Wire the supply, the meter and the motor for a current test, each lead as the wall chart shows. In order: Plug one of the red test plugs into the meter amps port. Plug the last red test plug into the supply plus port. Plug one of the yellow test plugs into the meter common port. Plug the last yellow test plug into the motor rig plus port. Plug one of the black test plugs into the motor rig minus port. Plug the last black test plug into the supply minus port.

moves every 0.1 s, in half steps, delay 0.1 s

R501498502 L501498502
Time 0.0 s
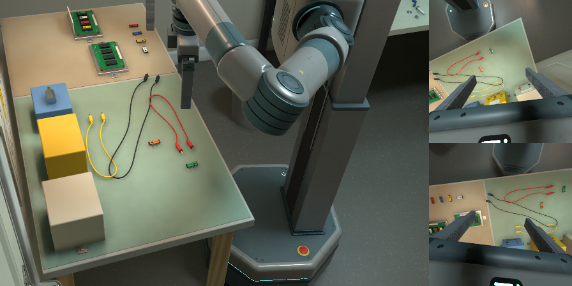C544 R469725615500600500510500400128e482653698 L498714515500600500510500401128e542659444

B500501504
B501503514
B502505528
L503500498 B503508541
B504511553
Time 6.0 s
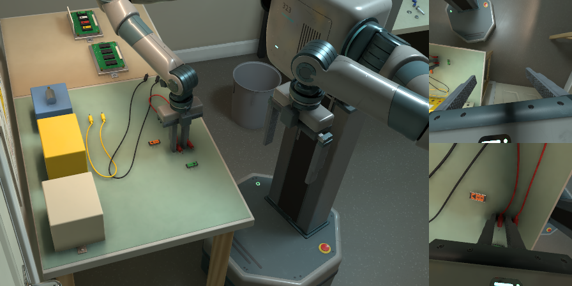C544 R496800548500600500588500548025e443702606 L559714458500600500561500421128e634659421

hold
hold
L500498503
R500500503
R500486503500502500500
R498466501500508500500
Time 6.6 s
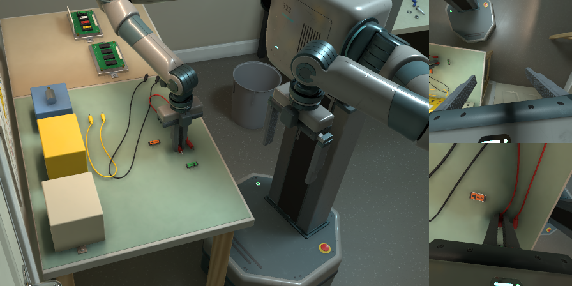C544 R497800548500600500588500548012e443702606 L558714458500600500561500421128e634659421

R489434496500528500500e491456512
R477410490500550500500e492444516
R457408478500570500500e492440522
R439420467500582500500e494452522
R422444459500588500500e496464518
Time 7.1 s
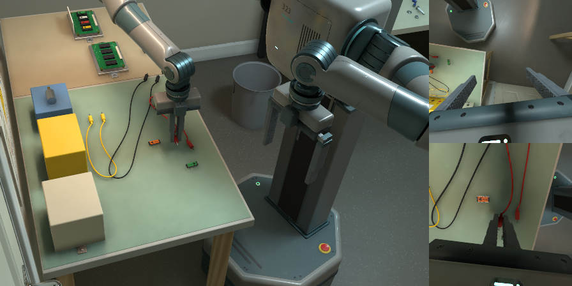C544 R493787546500600500597500524012e442693609 L558714458500600500561500421128e634660421

R413464456500590500500
R409480455500592500500
R409488455500592500500
R407496453498592501500
R406504451498590501500
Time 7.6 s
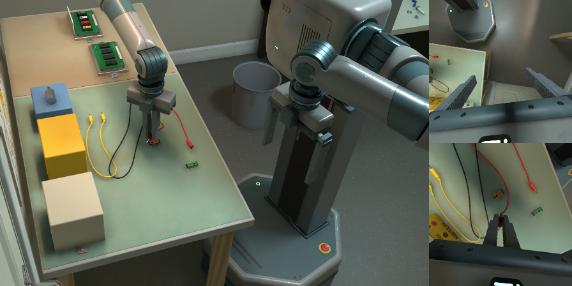C544 R474779537501600501591500458012e441689611 L558714458500600500561500421128e634659421

R403516451498588501500
R403530451498584501500e503520472
R412550459498572501500
R427562468498554501500
R444554477500532503500
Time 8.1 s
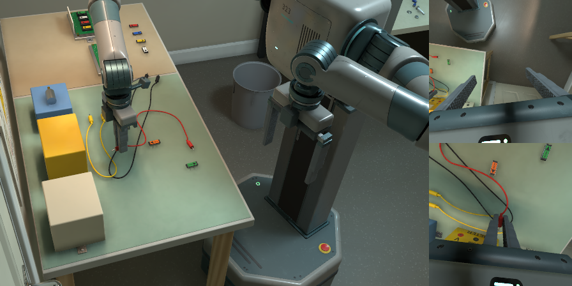C544 R454783526501600500548500412012e442693607 L558714458500600500561500421128e634660421

R461538485
R477518493
hold
hold
hold
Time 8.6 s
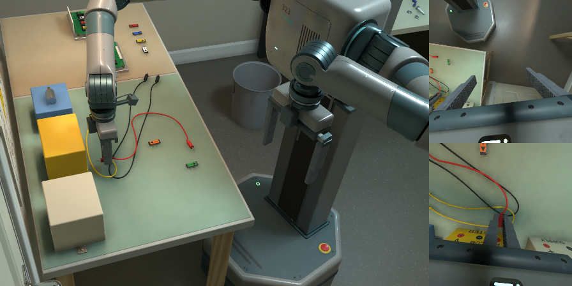C544 R445791523500600500535500406012e442697604 L558714458500600500561500421128e634660421

R493500498
R482500494
R473500491
R469498489
R469498489
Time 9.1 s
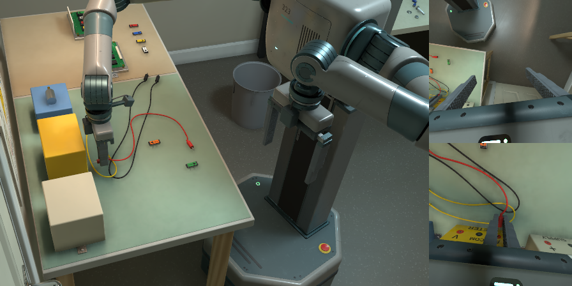C544 R442792521500600500535500406012e443698603 L558714458500600500561500421128e634660421

R473498491498500501500
R484498495
hold
hold
hold
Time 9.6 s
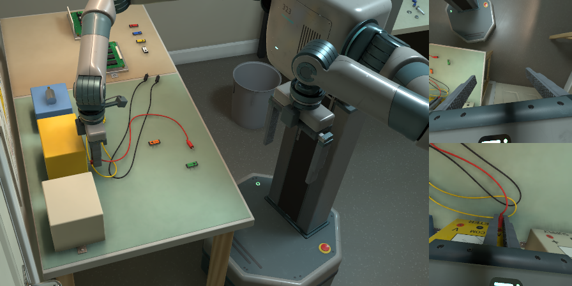C544 R438791520500600500535500406012e443698601 L559714458500600500561500421128e634660421

hold
hold
R493500498
R486500495
R481500495
R479500493
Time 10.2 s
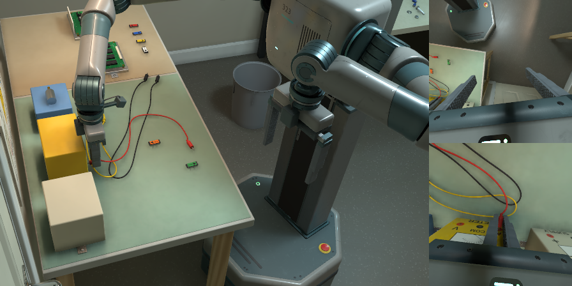C544 R437791520500600500535500406012e443698601 L559714458500600500561500421128e634660421

R477500493
R477500493
R482500494
R485500497
R494500499
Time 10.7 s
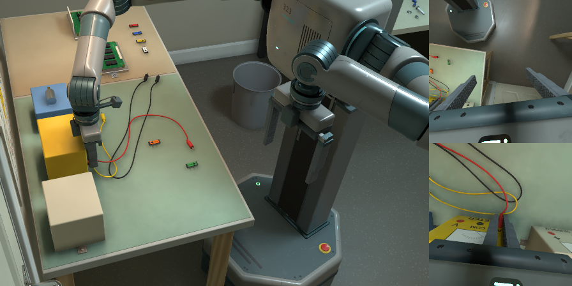C544 R436791519501600501535500406012e443699599 L559714459500600500561500421128e634660421

R502500503
R505500503
hold
hold
hold
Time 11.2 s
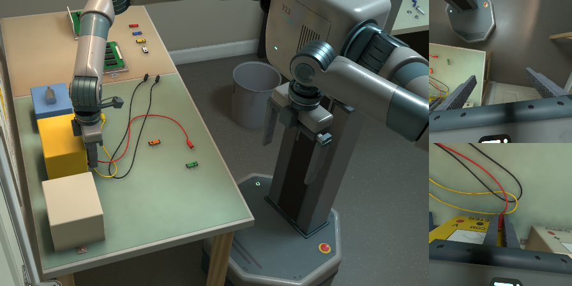C544 R436791519500600500535500406012e443698600 L558714458500600501561500421128e634660421

R501500502499500498513
R501496502
R502480503
R513462507500498500500
R546446523500492500500
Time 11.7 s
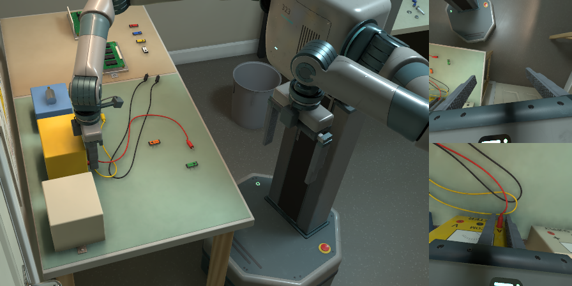C544 R436791519500600499535499406025e443698601 L558714458500600500561500421128e634660421

R581440538500482500500
R606450554500460500500e492462542
R619466562502438499500
R622482565502422499500
R620490563502412499500
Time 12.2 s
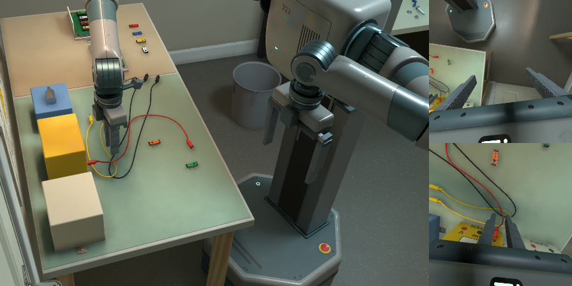C544 R452781526499600499553499415025e441691609 L559714458500600501561500421128e634660421

R615494563502408499500
R612496562502404499500
R612500562502404499500e500496503
R612504562502404499500e501500494
R612508562500406500500e502504486
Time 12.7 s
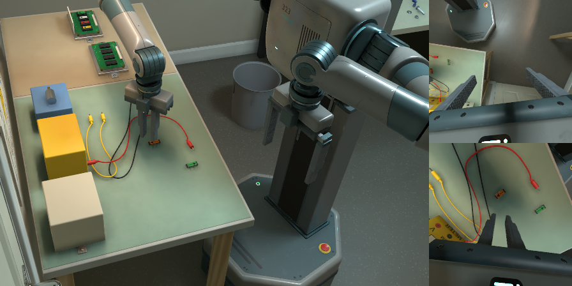C544 R477779539500600499594500467025e441690613 L558714458500600501561500421128e634660421

R612516562502410499500e503514475
R607526559502420499500e503520468
R593534551502432499500
R567538537500450500500
R538536523500468500500
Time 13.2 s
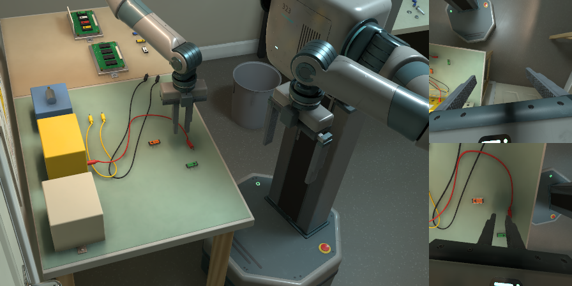C544 R500784551500600500595501530025e442692608 L558714458500600501561500421128e634659421

R516524510
R506512505
hold
hold
hold
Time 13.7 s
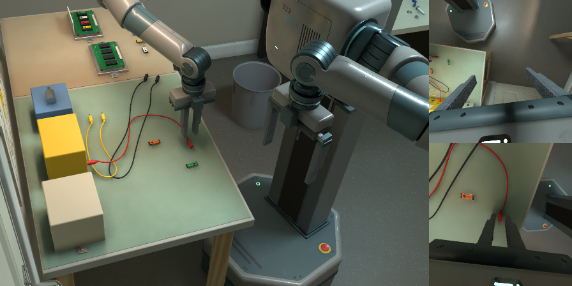C544 R505789554500600500590500543025e442697605 L558714458500600500561500421128e634659421

R502516499500496500500
R503534498502492499500
R503550498502490499500
R503552498500492500500
R502544499
R502530499
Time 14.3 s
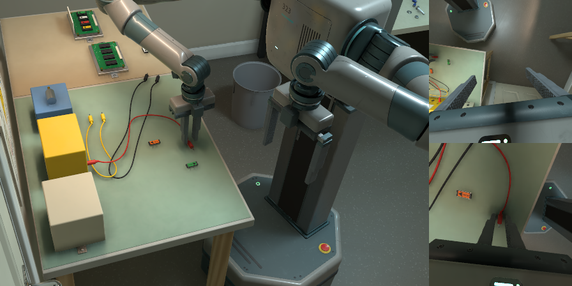C544 R505796553500600501588499548025e443702604 L558714458500600500561500421128e634659421

R501516502
R501506502499500498475
hold
hold
hold
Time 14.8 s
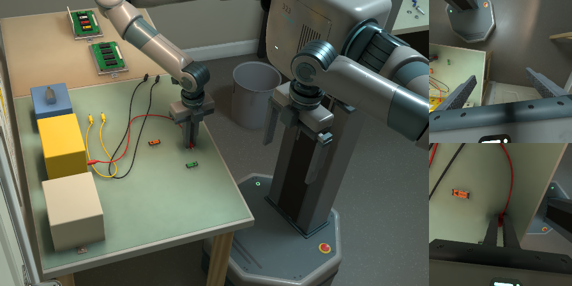C544 R505800552501600500588500548012e443704604 L558714458500600500561500421128e634659421

R500498503
R500482503
R497460502500502500500
R483420498500516500500
R465390494501532502500
R434382490500548500500e489408551
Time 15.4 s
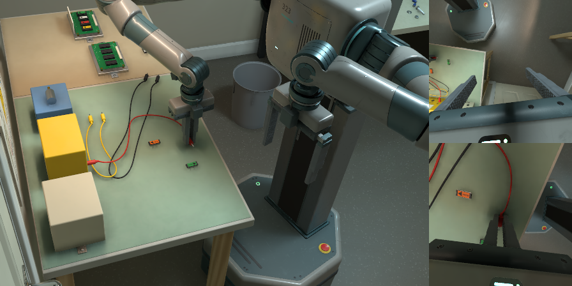C544 R504794552501600500589500546012e443700605 L558714458500600501561500421128e634660421

R408390486500558500500e490410569 Le499502498
R383414477500568500500e495430572 Le496502498
R369436468500572500500e498452562
R364458459500576500500e501472534
R364470446500578500500
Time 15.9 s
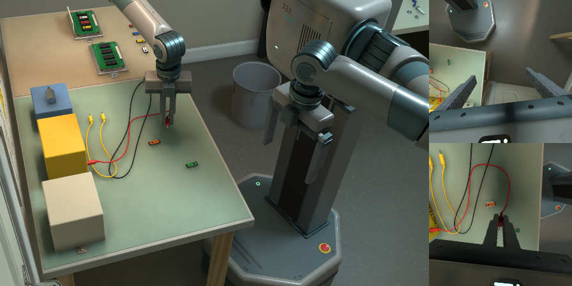C544 R484773548501600500600499504012e441684618 L559714458500600500561500421128e634660421

R372482430501580502500
R385494412500580503500
R414504390500578503500
R446512372500578503500e510512386
R483522361500576503500e520518363
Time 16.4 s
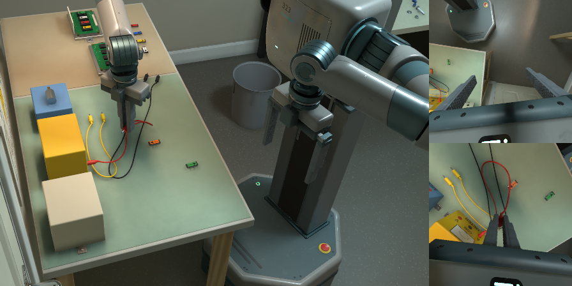C544 R458769532502600500585499448012e441682614 L558714459500600500561500421128e634660421

R512532356500572503500e528524354
R533548357500566503500e538538354
R543560363497560502500
R534580387497546502500
R518588415497528502500
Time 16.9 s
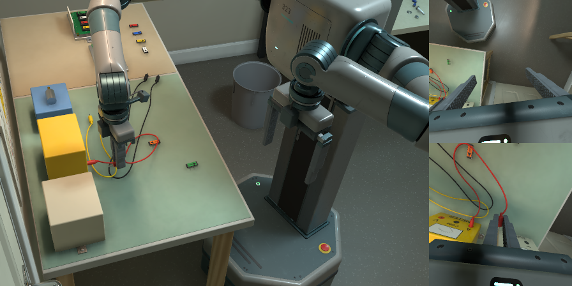C544 R458777502501600501547500412012e447688584 L558714458500600500561500421128e634660421

R498576448498514501500
R488552471
R489526489
R495510497
hold
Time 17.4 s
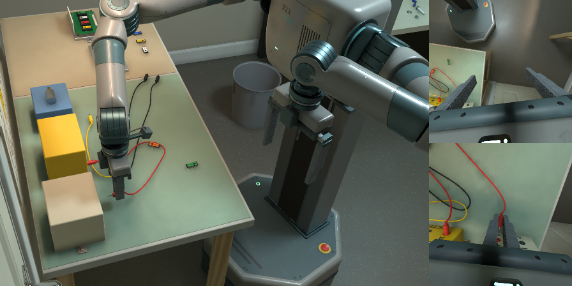C544 R458791490501600500535500406012e453698571 L558714458500600500561500421128e634660421

hold
hold
hold
R490500500
R479500496
R471498492
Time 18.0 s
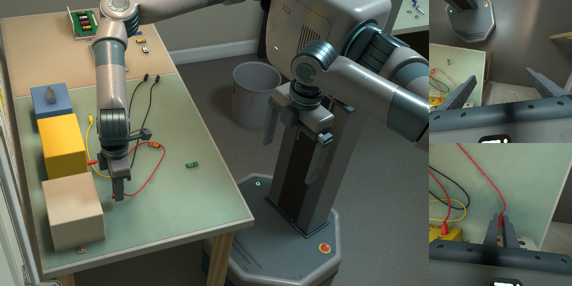C544 R458791490501600500535500406012e453698571 L559714458500600501561500421128e634660421

R467498490
R470498491498500501500
R474498493
R482498496
hold
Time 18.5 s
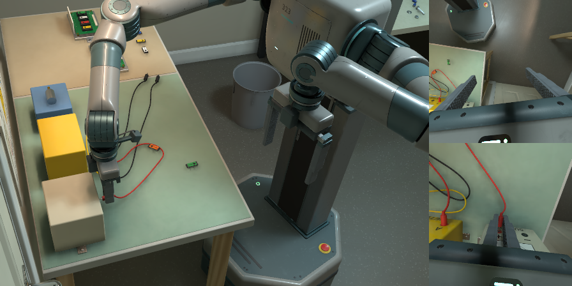C544 R451792487501600500535500406012e454699569 L558714458500600501561500421128e634660421

hold
hold
hold
hold
R492500499
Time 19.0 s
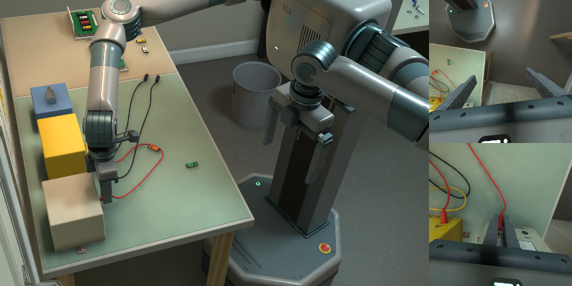C544 R450791487500600500535499406012e454699569 L559714458500600501561500421128e634660421

R486500498
R481500495
R479500496
R478500494
R475500494
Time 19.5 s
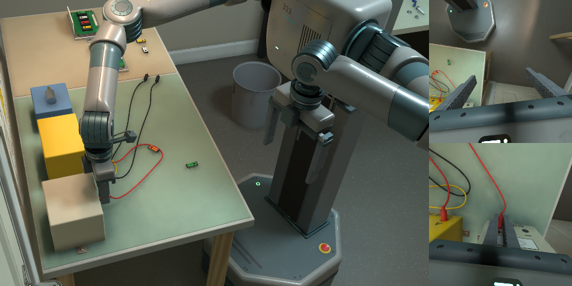C544 R449791486501600500536500407012e455700568 L559714459500600500561500421128e634660421

hold
R485500497
R493500501
R502500503
R504500505
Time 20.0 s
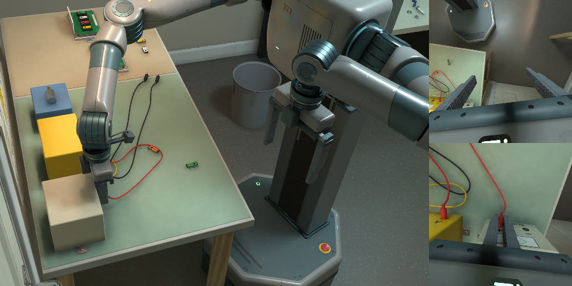C544 R448791486501600500535500406012e455700567 L559714458500600500561500421128e633660421

hold
hold
R504500505
hold
hold
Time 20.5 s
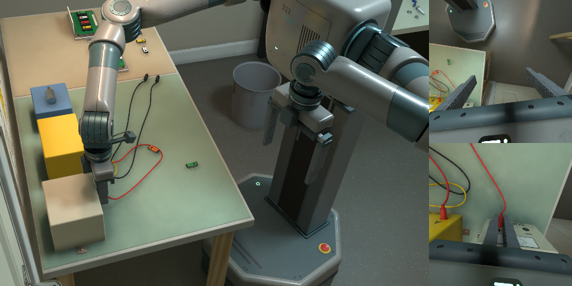C544 R448791486500600499535500406012e454699568 L558714458500600501561500421128e634660421

R501500504502500499513
R501496504
R502482503
R507462512
R516446543
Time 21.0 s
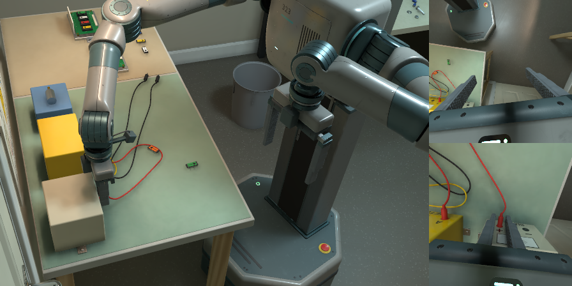C544 R448790486500600500535500406025e454699568 L559714458500600501561500421128e634660421

R523438581500504500500
R514448616500518500500
R503464640500536500500e452464624
R490482647499554498500e458474632 Le497496500
R482490646500568497500
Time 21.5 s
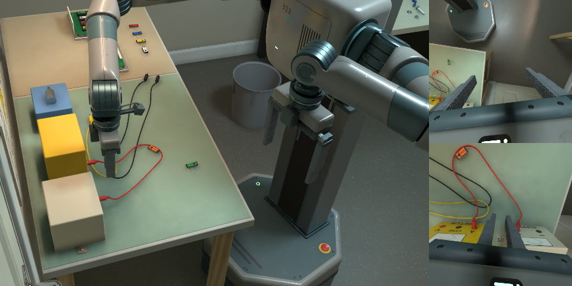C544 R451780506499600500523500403025e446691586 L559714458500600501561501421128e634660421

R476496641500578497500
R472496636500584497500
R469498633502588499500
R470500630502588499500
R468504629502588499500e502498620
